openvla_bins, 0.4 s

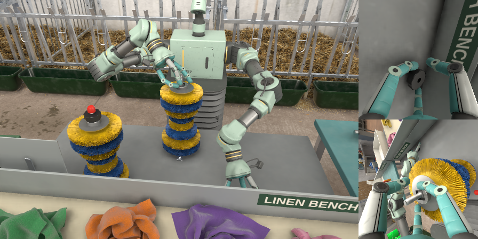R -6 -134 1028, 51 86 -4, -21 17 96, 54, tips 0 -28 147, 5 1 146, -62 34 149. L 234 292 960, 22 96 -18, 61 -27 -75, 59, tips 0 28 147, 7 -4 147, -66 -38 147. Base. Camera 807, 0 -82 -57

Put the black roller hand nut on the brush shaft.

128 128 128 128 128 128 94 128 128 128 128 128 128 128 128 128 128 128 128 128 128 128 96 128 128 128 128 128 128 134 131 130 128 128 128
